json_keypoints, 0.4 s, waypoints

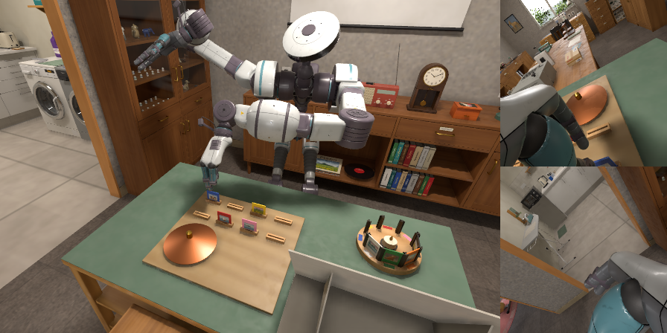R 490 -608 462, 86 -35 -37, -49 -78 -40, 119, tips 21 -14 152, 30 130 154, 6 130 155. L 746 -288 97, 9 -1 -100, -100 1 -9, 5, tips 21 -39 153, 24 -76 155, 9 -54 93. Base. Camera 1464 -15 648, -83 -16 -53, -19 98 0
{"right": {"points": [386.1, -566.3, 506.0, 523.3, -554.4, 489.9, 455.7, -662.4, 434.3], "thumb": [21.3, -13.6, 151.9], "index": [29.9, 129.6, 153.6], "middle": [5.7, 130.2, 154.5]}, "left": {"points": [735.5, -287.0, 216.1, 733.4, -287.7, 95.5, 758.7, -288.0, 97.7], "thumb": [21.4, -39.4, 153.0], "index": [23.8, -76.1, 154.9], "middle": [8.9, -54.2, 93.1]}, "base": [0.0, 0.0, 0.000]}

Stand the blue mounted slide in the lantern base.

{"right": {"points": [386.2, -565.9, 506.1, 523.4, -554.1, 490.0, 455.9, -662.1, 434.4]}, "left": {"points": [734.8, -287.7, 183.0, 733.5, -288.4, 62.4, 757.2, -288.7, 64.5], "thumb": [21.4, -41.5, 153.0], "index": [23.7, -73.1, 154.9], "middle": [8.9, -54.6, 92.4]}}
